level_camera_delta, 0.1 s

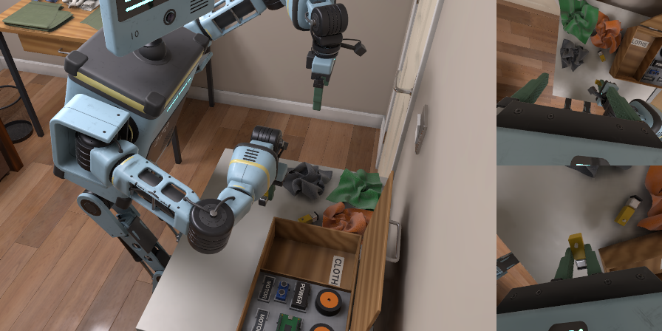R 34 988 922, 0 100 0, 92 0 -38, 21. L 184 711 1033, 0 100 0, -29 0 -96, 110. Base. Camera 1096, -1 69 73, 100 2 0

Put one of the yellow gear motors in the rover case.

R498485473500500500479 L500500500
